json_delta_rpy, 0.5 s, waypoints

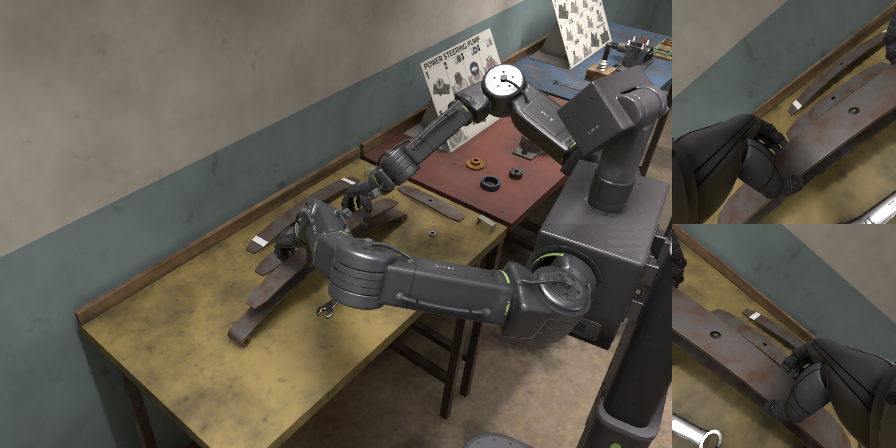R 593 -76 124, 1 11 -99, 99 -16 -1, 39, tips 13 13 105, 17 64 105, 3 65 105, -11 65 102, -23 59 92. L 625 121 124, -3 -11 -99, -99 16 1, 39, tips 12 -13 105, 17 -65 105, 3 -65 105, -11 -66 102, -23 -60 92. Base. Camera 8 985 1038, 41 -68 -61, -85 -52 1

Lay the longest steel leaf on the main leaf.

{"right": {"position": {"x": 6.7, "y": -1.8, "z": -10.1}, "rotation": {"roll": 0.0, "pitch": -0.4, "yaw": -0.2}, "grip": 0.30, "thumb": {"thumb_x": 2.3, "thumb_y": 34.0, "thumb_z": -11.0}, "index": {"index_x": -0.7, "index_y": -19.9, "index_z": -5.0}, "middle": {"middle_x": 0.4, "middle_y": -11.8, "middle_z": -3.2}, "ring": {"ring_x": 0.3, "ring_y": -4.8, "ring_z": -0.8}, "little": {"little_x": 0.1, "little_y": -0.1, "little_z": 0.0}}, "left": {"position": {"x": 6.1, "y": -0.5, "z": -9.1}, "rotation": {"roll": 0.0, "pitch": -0.5, "yaw": 0.2}, "grip": 0.30, "thumb": {"thumb_x": 3.1, "thumb_y": -33.6, "thumb_z": -11.2}, "index": {"index_x": -0.4, "index_y": 19.6, "index_z": -4.8}, "middle": {"middle_x": 0.3, "middle_y": 11.6, "middle_z": -3.0}, "ring": {"ring_x": 0.3, "ring_y": 4.8, "ring_z": -0.7}, "little": {"little_x": 0.0, "little_y": 0.1, "little_z": 0.0}}}
